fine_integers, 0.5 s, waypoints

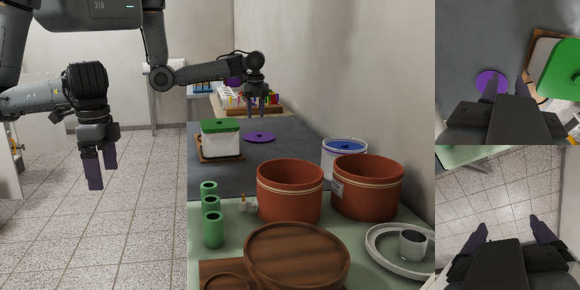R 290 -350 186, 0 0 -100, 42 -91 0, 94. L 396 376 147, 0 0 -100, -85 -53 0, 37. Base. Camera 814 -851 488, -41 85 -34, 91 42 -4
29024,-35023,18604,-30640,-6759,-25,9400,39615,37606,14733,27448,-15208,11,3750,0,0,0

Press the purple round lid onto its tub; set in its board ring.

29014,-35028,18580,-30638,-6759,-10,9400,38547,48259,10224,28063,-14065,59,3750,10,8,0
